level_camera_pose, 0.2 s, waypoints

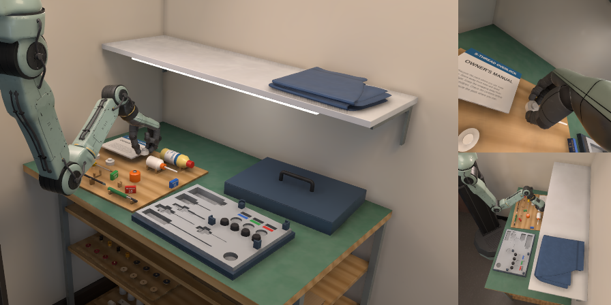R -266 748 1703, 0 100 0, 75 0 66, 25, tips 20 33 148, 30 77 150, 8 78 150, -14 50 72. Base. Camera 1625, 3 40 92, 100 -6 0
R433687676500600500575500566025t500500500i500500500m500500500r500500500 B500500500

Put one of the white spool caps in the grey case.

R440681668501600499578500562011t501509497i500496499m500495498r500501497
